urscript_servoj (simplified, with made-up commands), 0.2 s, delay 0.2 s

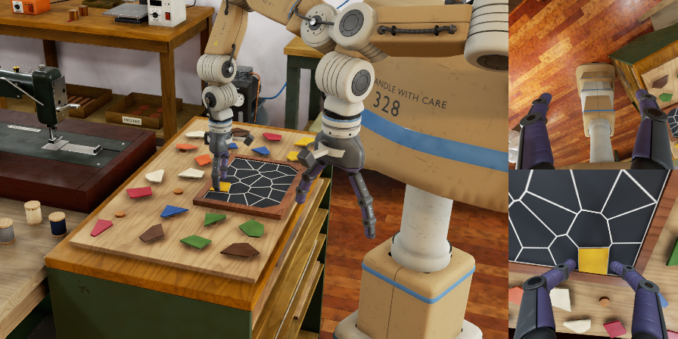R joints 29 105 -91 114 -28 -9 59, 94 -557 49, 0 0 -100, 82 58 0, 53, tips 0 -35 146, 0 34 147. L joints 121 -7 -105 87 -73 32 -85, 346 18 304, 0 0 -100, 0 -100 0, 126, tips 0 75 146, 0 -74 147. Torso joints 629. Base. Camera 1090 588 853, -62 -64 -45, -72 69 1
right: servoj([0.5096, 1.8269, -1.5926, 1.9929, -0.4865, -0.1550, 1.0302])
right: rq_move(147)
right: set_thumb([0.000, -0.035, 0.146])
right: set_index([0.000, 0.034, 0.147])
left: servoj([2.1196, -0.1203, -1.8244, 1.5259, -1.2698, 0.5549, -1.4801])
left: rq_move(0)
left: set_thumb([0.000, 0.075, 0.146])
left: set_index([0.000, -0.074, 0.147])
set_torso([0.629])
set_base([0.000, 0.000, 0.0000])

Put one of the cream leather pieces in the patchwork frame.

right: servoj([0.5631, 1.8238, -1.4851, 1.7874, -0.6402, 0.0362, 1.3435])
right: rq_move(146)
right: set_thumb([0.000, -0.036, 0.146])
left: servoj([2.1196, -0.1218, -1.8253, 1.5234, -1.2698, 0.5558, -1.4813])
set_base([0.000, 0.000, 0.0005])
